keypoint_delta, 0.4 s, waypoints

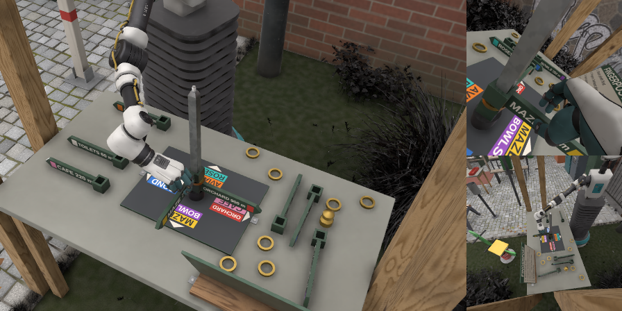R -114 1051 842, 24 97 -3, 92 -23 -31, 23, tips 18 33 123, 22 73 125, 3 70 127, -10 40 66, -22 39 60. Base. Camera 1187, 3 73 68, 100 -4 0

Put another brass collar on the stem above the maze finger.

R443439504475504513513500511t498485501i501502501m502506499r500500500l501500500 B500500500
